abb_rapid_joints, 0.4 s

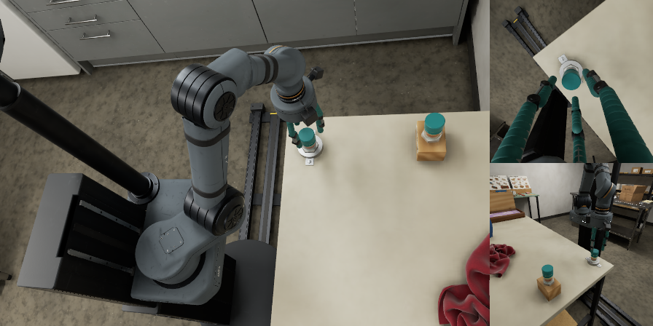R joints -37 -23 19 119 -13 49 128, 340 359 106, 0 0 -100, 99 15 0, 64. Torso joints 754. Base. Camera 522 -160 1116, -30 37 -88, 95 10 -28
MoveAbsJ [-37.0,-22.5,18.8,119.3,-12.7,48.9,128.3], vmax, fine, tool0;
g_MoveTo 64.2;
Set_torso [753.8];
Set_base [0.0,0.0,0.0];

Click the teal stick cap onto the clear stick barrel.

MoveAbsJ [-37.5,-21.9,12.7,112.7,-17.4,64.3,123.5], vmax, fine, tool0;
g_MoveTo 78.0;
